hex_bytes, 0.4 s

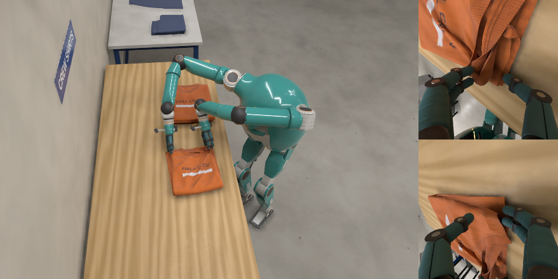R -171 1535 1398, 9 82 -57, -14 57 81, 50, tips 0 -34 145, 12 33 146, -12 33 146. L 37 1535 1441, 19 85 -49, -32 53 79, 52, tips 0 35 145, 12 -33 146, -12 -34 147. Base. Camera 2375, 2 72 70, 100 -3 0

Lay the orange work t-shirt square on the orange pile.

8077FA7D880080080099B8008008008008008008008008007FB8027CE800800800A3B8007F380080080E800800810800800800800
